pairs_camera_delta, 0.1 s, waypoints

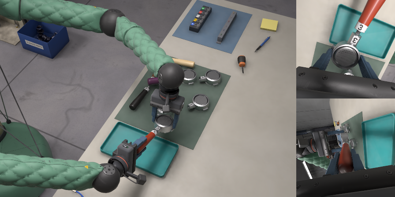R -19 155 1343, 52 -40 75, -8 86 51, 29. L 60 84 1448, -8 76 64, -93 -29 23, 69. Camera 1291, -3 -64 -77

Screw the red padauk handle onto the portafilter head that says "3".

R: position x=+0 y=-1 z=+1 rotation rx=+0.2 ry=+0.1 rz=-1.1 grip=+10 | L: position x=+0 y=-1 z=+0 rotation rx=+0.1 ry=-0.1 rz=-0.2 grip=-10
